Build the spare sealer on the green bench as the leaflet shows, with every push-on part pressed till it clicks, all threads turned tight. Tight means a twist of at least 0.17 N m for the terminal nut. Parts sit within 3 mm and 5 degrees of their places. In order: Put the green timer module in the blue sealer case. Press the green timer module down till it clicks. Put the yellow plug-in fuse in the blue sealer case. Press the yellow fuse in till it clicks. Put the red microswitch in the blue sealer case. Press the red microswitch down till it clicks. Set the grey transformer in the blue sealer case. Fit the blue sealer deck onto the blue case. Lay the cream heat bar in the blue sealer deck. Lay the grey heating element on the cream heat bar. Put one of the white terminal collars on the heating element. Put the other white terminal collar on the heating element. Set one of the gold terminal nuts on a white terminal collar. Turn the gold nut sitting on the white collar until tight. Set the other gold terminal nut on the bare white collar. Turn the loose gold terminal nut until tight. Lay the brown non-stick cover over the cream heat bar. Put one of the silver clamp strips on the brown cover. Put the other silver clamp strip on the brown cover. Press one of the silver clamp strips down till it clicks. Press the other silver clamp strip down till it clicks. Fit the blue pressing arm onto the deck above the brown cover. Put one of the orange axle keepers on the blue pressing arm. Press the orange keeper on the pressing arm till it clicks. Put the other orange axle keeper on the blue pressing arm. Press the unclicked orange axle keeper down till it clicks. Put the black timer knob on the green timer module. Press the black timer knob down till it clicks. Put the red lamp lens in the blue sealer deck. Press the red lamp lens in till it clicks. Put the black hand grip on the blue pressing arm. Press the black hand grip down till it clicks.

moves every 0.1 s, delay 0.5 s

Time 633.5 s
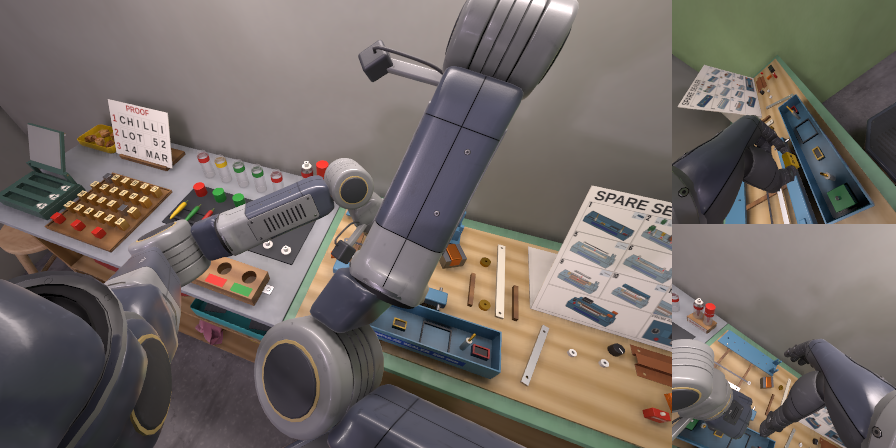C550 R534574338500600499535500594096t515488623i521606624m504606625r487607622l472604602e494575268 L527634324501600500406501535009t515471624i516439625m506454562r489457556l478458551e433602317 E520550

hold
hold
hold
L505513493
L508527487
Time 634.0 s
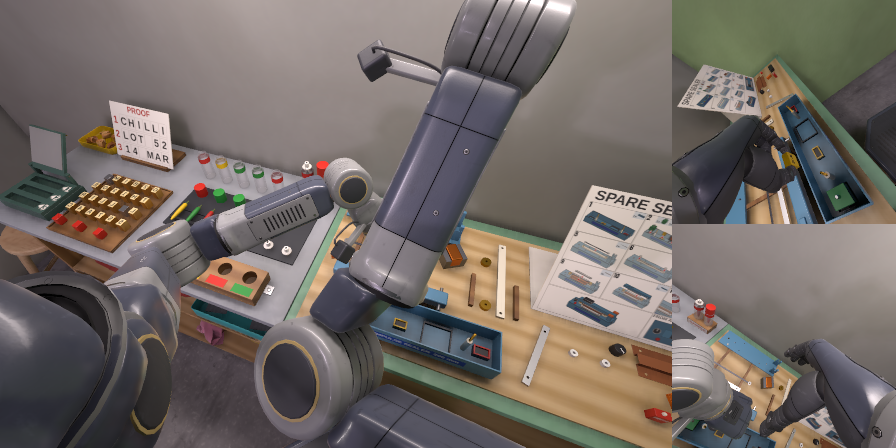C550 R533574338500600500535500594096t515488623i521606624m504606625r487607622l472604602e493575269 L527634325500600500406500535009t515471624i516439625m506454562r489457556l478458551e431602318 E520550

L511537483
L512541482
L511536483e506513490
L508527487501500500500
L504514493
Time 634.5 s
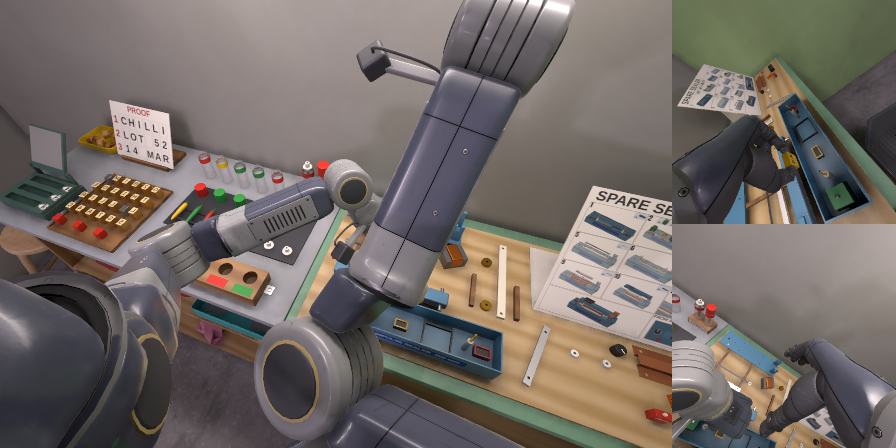C550 R533574338500600500535500594096t515488623i521606624m504606625r487607622l472604602e493575268 L527636324500600500406500535009t515471624i516439625m506454562r489457556l478458551e432603317 E520550

hold
hold
hold
L501503499500500501500
L502506500500499501500
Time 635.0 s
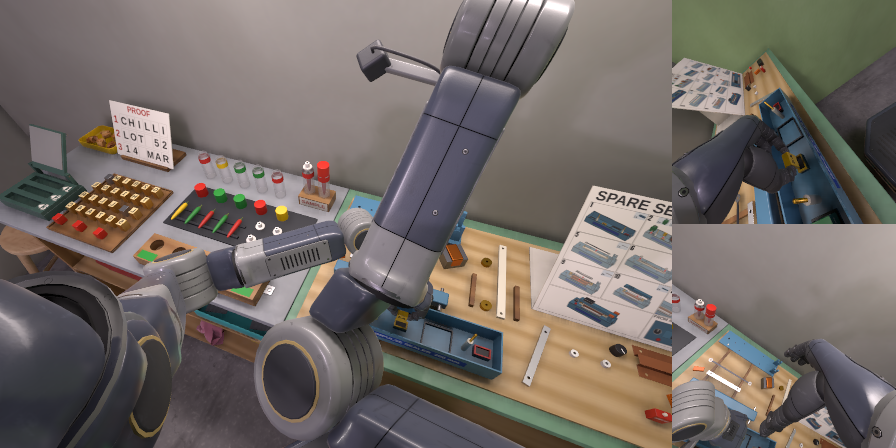C550 R533574338500600500535500594096t515488623i521606624m504606625r487607622l472604602e493575269 L532656316500600500406500535009t515471624i516439625m506454562r489457556l478458551e435611311 E520550

L502507500
L501506499
hold
L500501499
hold
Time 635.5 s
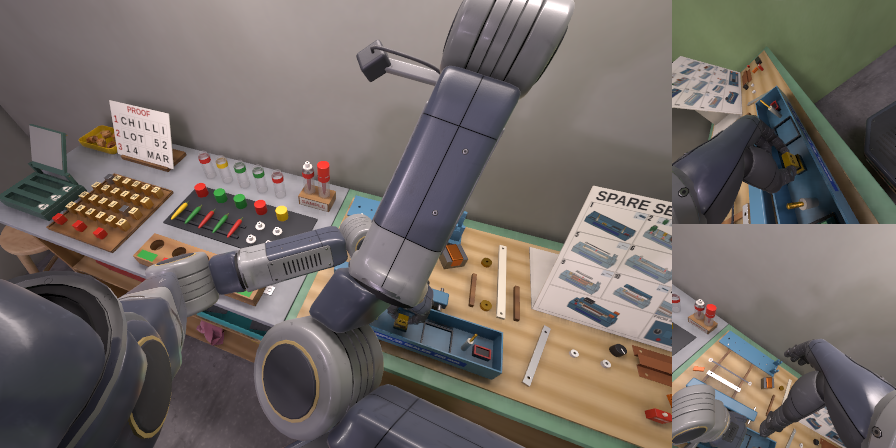C550 R533574338500600500535500594096t515488623i521606624m504606625r487607622l472604602e493575268 L533658316499600500406499535009t515471624i516439625m506454562r489457556l478458551e435612310 E520550

hold
L501500498
L501501498
hold
hold
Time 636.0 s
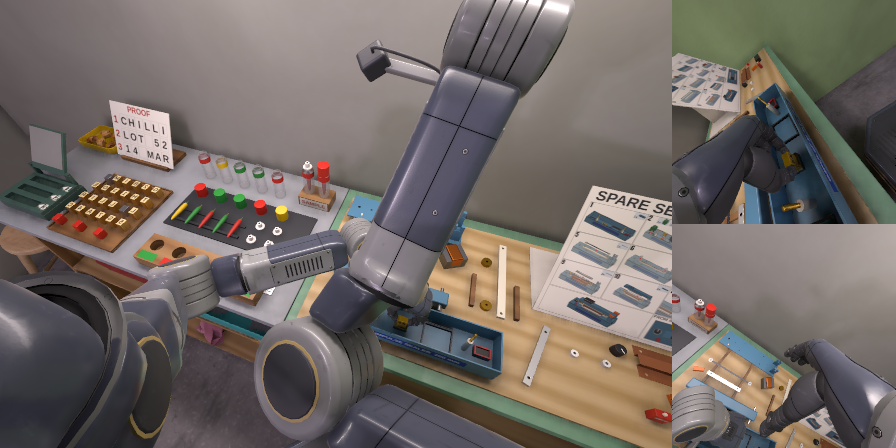C550 R533574338500600500535500594096t515488623i521606624m504606625r487607622l472604602e493575268 L533660316499600500406499534009t515471624i516439625m506454562r489457556l478458551e436613309 E520550

hold
Lt501493498i501506498
Lt500501500i500501500
Lt500502500i500499500
Lt500503500i500497500
Lt500503500i500496500
hold
Lt501500500i499496500m500500502r500502502l500501502
Lt500499500m500503505r500502506l500501503
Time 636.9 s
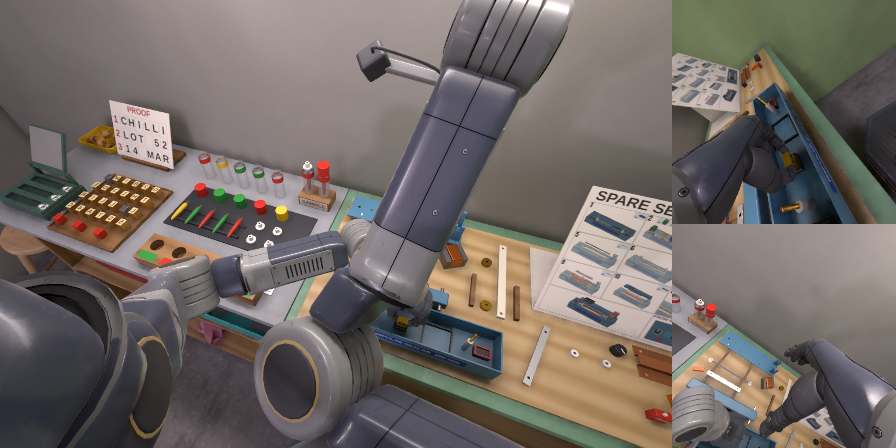C550 R533574338500600500535500594096t515488623i521606624m504606625r487607622l472604602e493575268 L533660316499600500406499534011t515472624i515438626m506454562r489457556l478458551e436613309 E520550

Li500498500m500502508r500500505
Lm500501508r500500503l501501505
L500496499r500500502
L500491499m500500504r500500502
L500488499m500500502r500500502l500500502
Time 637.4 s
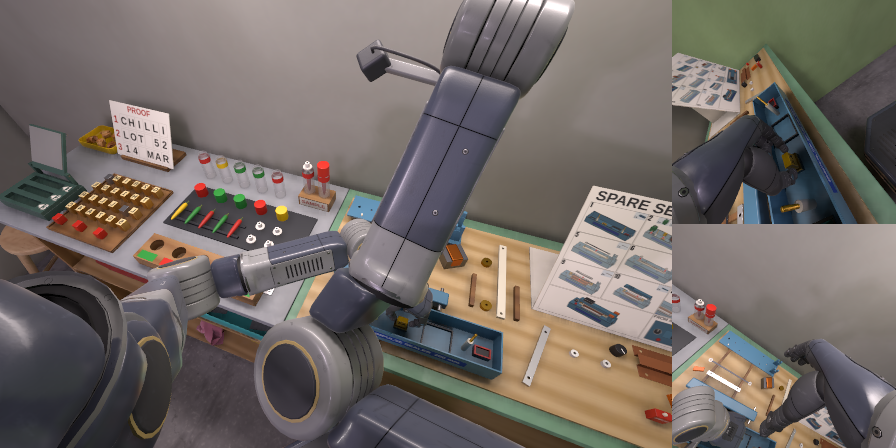C550 R533574338500600500535500594096t515488623i521606624m504606625r487607622l472604602e493575268 L533660316499600500406499534016t515475624i515434626m506455563r490459557l478459552e436613309 E520550

L499488499m500500502r500500502
L499491499r500500502
Lr500500502l501500501
hold
Lr500501501l501501501
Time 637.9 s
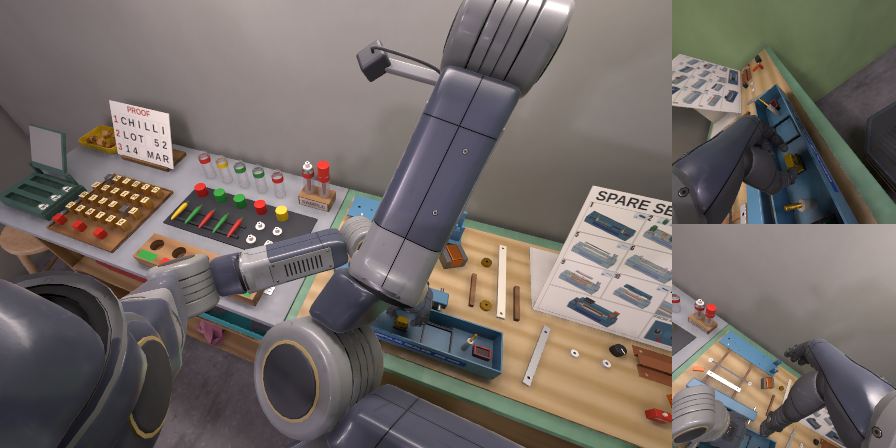C550 R533574338500600500535500594096t515488623i521606624m504606625r487607622l472604602e493575268 L533658316500600500406500534015t515474624i515432626m507457573r490459563l478460558e435613310 E520550

hold
Lt500495500i500506500
hold
Li500506500
Lt500496500i500507500
Lt500497500i501506500
Lt500497500
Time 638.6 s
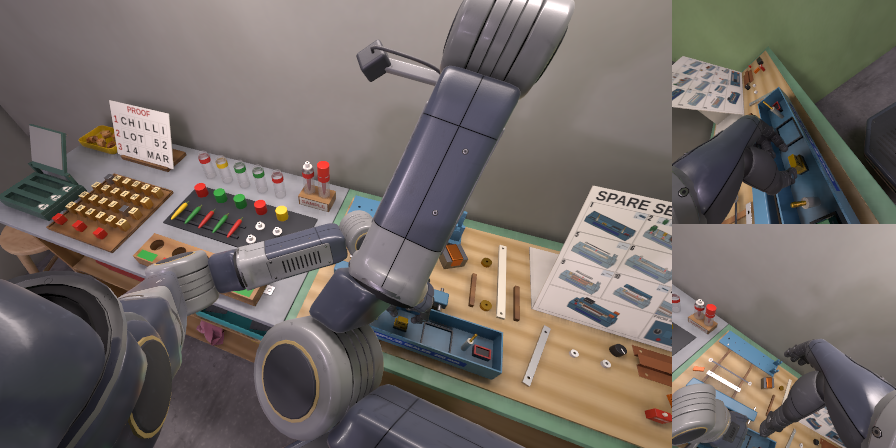C550 R533574338500600500535500594096t515488623i521606624m504606625r487607622l472604602e493575268 L533655316499600500406499534015t515474624i515432626m507457574r490460566l479461560e435612310 E520550

Lt500496500i500503499
Lt500496500i500501500
Lt500496500
Lt500498499i501504499l500500499
L500501499t500498500i500501500
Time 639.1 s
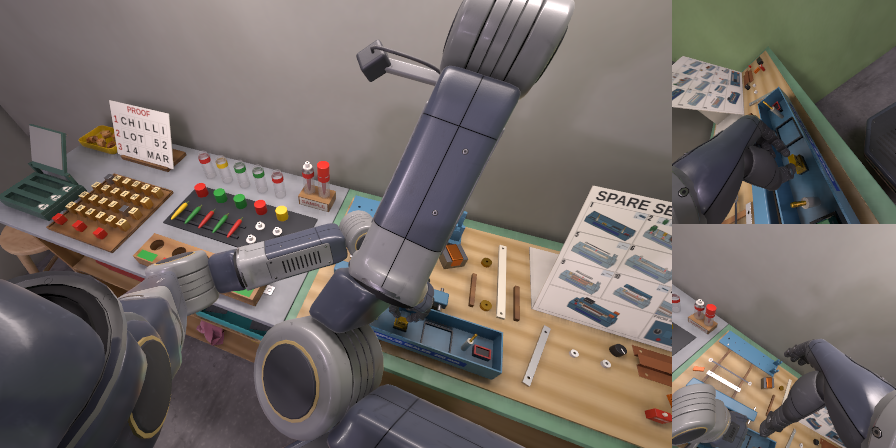C550 R533574338500600500535500594096t515488623i521606624m504606625r487607622l472604602e493575268 L533655316499600500406499534003t515468624i516442626m507457574r490460566l479461560e435612310 E520550

L501504499
L501507499
L500509499i500499500
L498511499500500500500l500500501
L497515499
